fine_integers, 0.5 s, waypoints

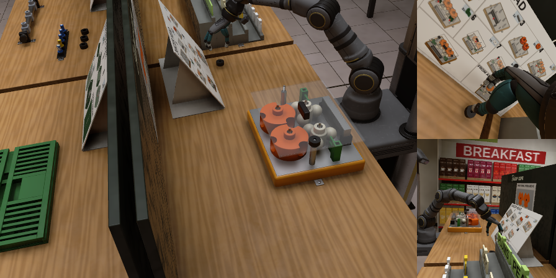R 513 -323 111, -1 1 -100, 100 -5 -1, 50, tips 12 8 105, 18 71 106, 4 71 105. Base. Camera 757 1114 949, -9 -74 -67, -98 19 -8
51317,-32318,11082,-22654,-21600,-5,5012,1235,801,10482,1765,7075,10574,360,7072,10527,0,0,0

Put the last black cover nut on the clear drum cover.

51351,-35584,5231,-22060,-22302,-70,4989,1251,806,10485,1763,7089,10574,350,7113,10591,-5,-22,0
